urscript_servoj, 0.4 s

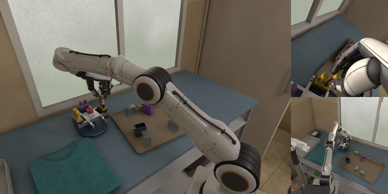R joints 1 51 44 -81 120 64, 749 -164 193, -3 -8 -100, -28 -96 9, 9, tips 21 50 177, 34 79 178, 9 82 177, -15 61 79, -31 60 72. Torso joints 512. Base. Camera 121 467 709, 42 -74 -52, -87 -50 1
servoj([0.0135, 0.8832, 0.7675, -1.4150, 2.0858, 1.1158])
rq_move(239)
set_thumb([0.021, 0.050, 0.177])
set_index([0.034, 0.079, 0.178])
set_middle([0.009, 0.082, 0.177])
set_ring([-0.015, 0.061, 0.079])
set_little([-0.031, 0.060, 0.072])
set_torso([0.512])
set_base([0.000, 0.000, 0.0000])

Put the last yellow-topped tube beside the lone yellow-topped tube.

servoj([0.0124, 0.8808, 0.8475, -1.3615, 1.9966, 1.2167])
rq_move(255)
set_thumb([0.024, 0.059, 0.174])
set_index([0.032, 0.072, 0.175])
set_middle([0.009, 0.080, 0.176])
